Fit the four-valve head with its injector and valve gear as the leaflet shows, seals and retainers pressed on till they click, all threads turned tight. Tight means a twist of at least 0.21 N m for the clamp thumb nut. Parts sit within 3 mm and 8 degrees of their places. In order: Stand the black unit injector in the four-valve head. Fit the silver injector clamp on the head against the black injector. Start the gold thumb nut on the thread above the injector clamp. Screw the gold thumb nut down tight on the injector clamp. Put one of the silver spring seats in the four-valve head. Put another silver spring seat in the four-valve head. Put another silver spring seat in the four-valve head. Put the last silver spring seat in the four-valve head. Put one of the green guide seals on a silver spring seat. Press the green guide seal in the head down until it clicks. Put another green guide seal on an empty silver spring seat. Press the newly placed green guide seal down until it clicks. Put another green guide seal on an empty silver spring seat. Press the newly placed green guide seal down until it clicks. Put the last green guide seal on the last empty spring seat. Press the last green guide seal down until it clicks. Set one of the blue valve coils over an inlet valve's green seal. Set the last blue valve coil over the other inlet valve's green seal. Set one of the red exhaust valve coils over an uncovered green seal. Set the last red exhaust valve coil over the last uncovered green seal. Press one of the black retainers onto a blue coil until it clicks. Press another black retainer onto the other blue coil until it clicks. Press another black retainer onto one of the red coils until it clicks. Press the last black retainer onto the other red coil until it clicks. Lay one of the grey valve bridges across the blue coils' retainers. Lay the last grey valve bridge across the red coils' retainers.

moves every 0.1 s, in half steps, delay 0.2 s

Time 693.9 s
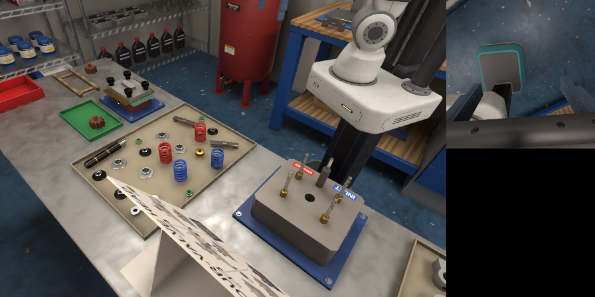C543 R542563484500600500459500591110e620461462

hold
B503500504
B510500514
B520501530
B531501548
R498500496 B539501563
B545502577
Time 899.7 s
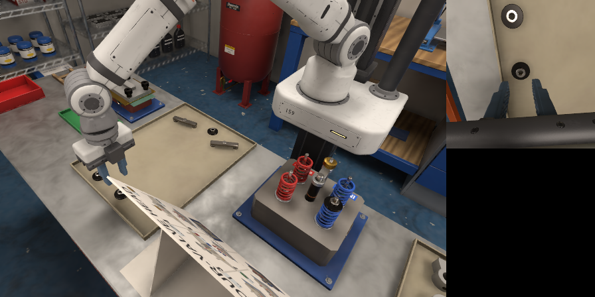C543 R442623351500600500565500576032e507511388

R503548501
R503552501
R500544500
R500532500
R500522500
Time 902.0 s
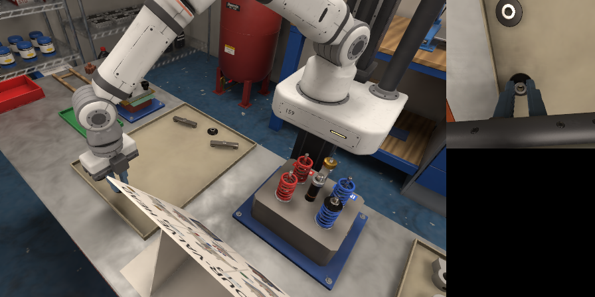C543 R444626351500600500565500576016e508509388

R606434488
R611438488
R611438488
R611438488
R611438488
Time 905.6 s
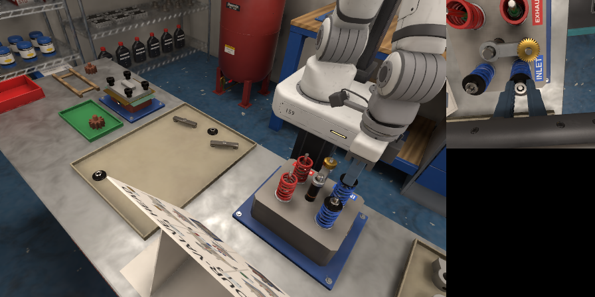C543 R571600338501600500565500576016e578468395

R500508500
R500516500
R500522500
R502524499
R503528501
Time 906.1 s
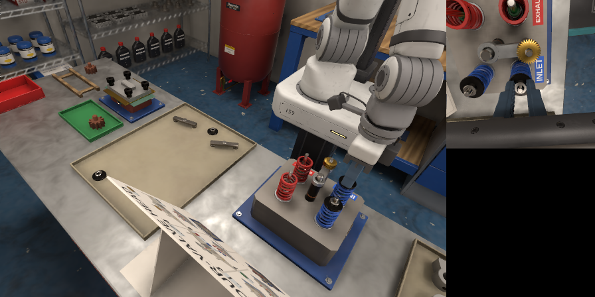C543 R571602338501600500565500576016e578469392

R503534501
R503536501
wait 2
R503526501
R503516501
R503506501
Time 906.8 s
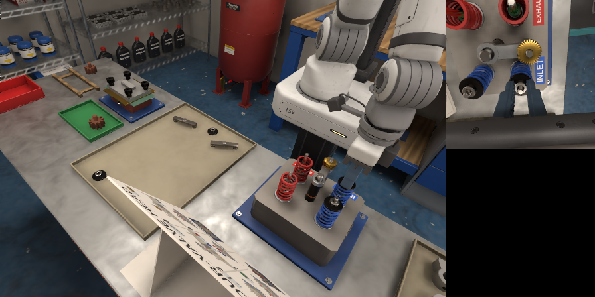C543 R571602338500600500565500576016e578469392

R503498501
R503496501
hold
hold
hold
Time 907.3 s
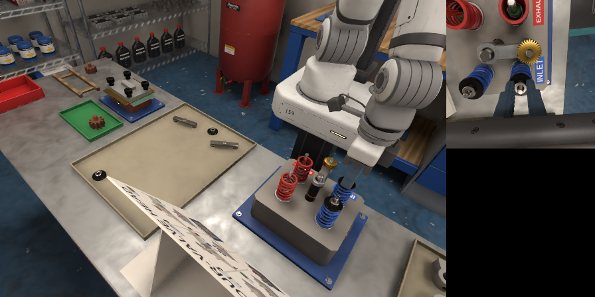C543 R571602338501600500565500576016e578469393

R503500501500500500513
hold
hold
hold
hold
hold
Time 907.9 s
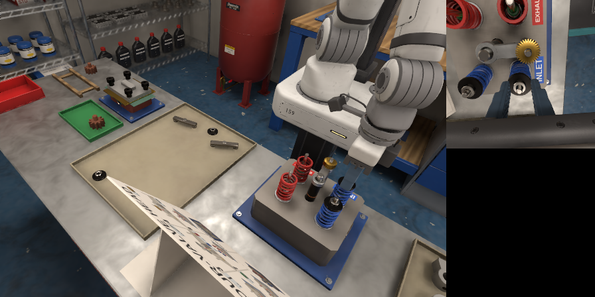C543 R571602338501600500565500576029e578469392

R500488500
R498474501500500500503
R492456508
R484446518
R461454541
R440468566
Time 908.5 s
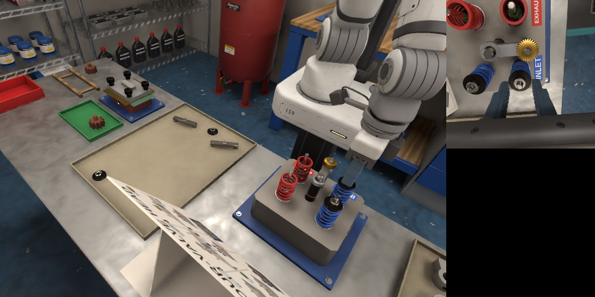C543 R570596339501600500565500576032e578466400

R424478584
R415480595
R412484598
R411488599
R411500599
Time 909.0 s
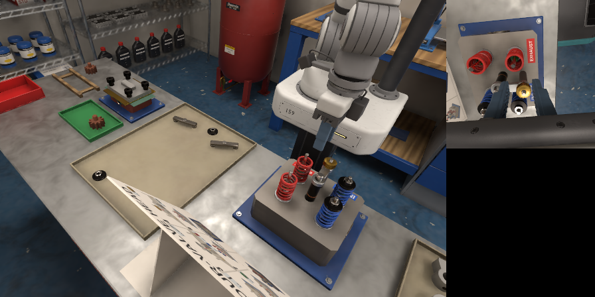C543 R553588358501600499565500576032e577462419

R411512601
R412524598
R413536596
R415548595
R418558591
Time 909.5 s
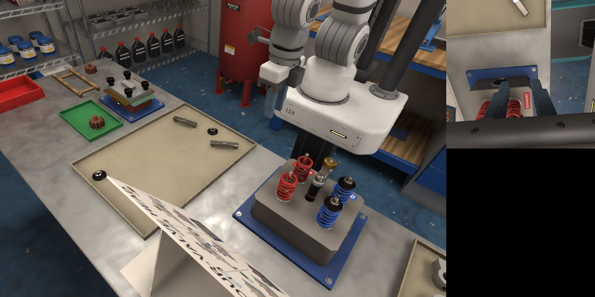C543 R530590384501600499565500576032e574462423

R422564590503500503500
R423566587
R423568587
R427568581
R446566561
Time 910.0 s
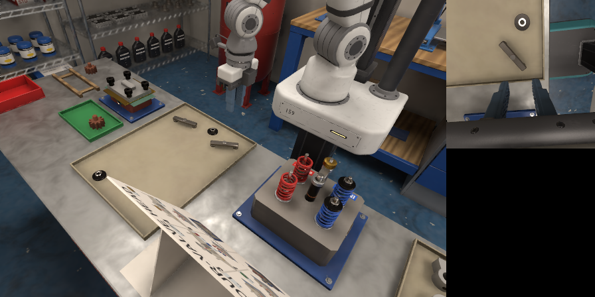C543 R509606407501600500565500576032e549467421

R467562539
R482550519
R492534508
R498518501
hold
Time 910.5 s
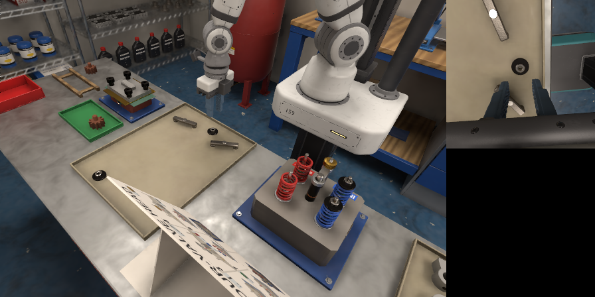C543 R498621418501600500565500576032e531476423

R500500500
hold
hold
R500508500
R500520500
R500536500
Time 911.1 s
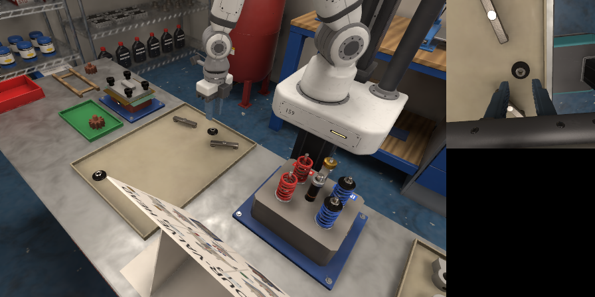C543 R498623418500600500565500576032e529477423

R500550500
R501552502
R500546500
R500532500
R500522500
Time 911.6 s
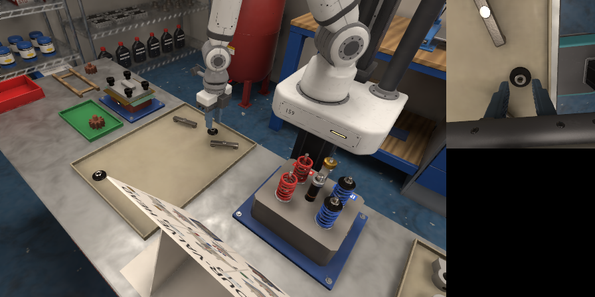C543 R498633419501600500565499576032e518485421

hold
R500504500
hold
hold
R500498500498500501468
hold
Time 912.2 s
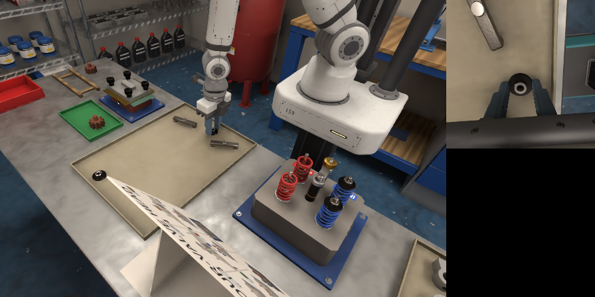C543 R498637418500600500565500576032e515488421

R501500502500500500500
hold
hold
hold
R500498500
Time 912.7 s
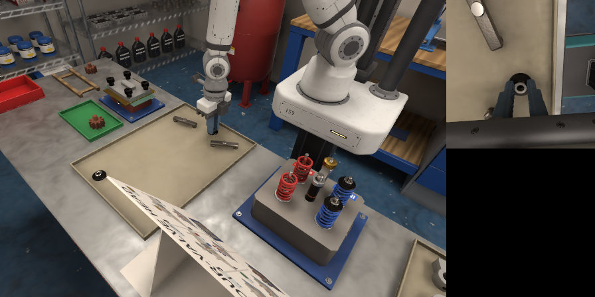C543 R498637419500600500565500576017e515487421

R500490500
R500478500
R503456497
R506438489
R519434465
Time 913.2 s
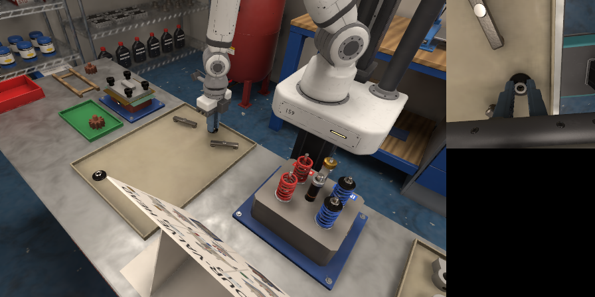C543 R498632418500600500565500576017e520484422

R533440437
R543448415
R551454403
R555456397
R556456394
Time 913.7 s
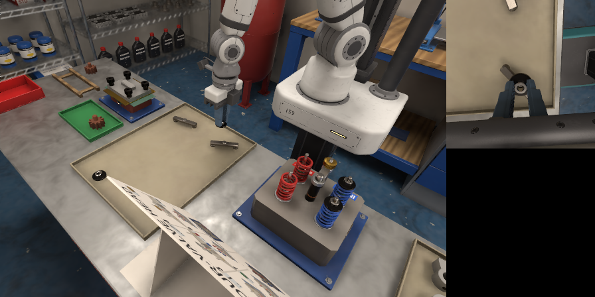C543 R509616399500600501565500576017e539472414

R556456394
R556456394
R556456394
R556456394
R556458394
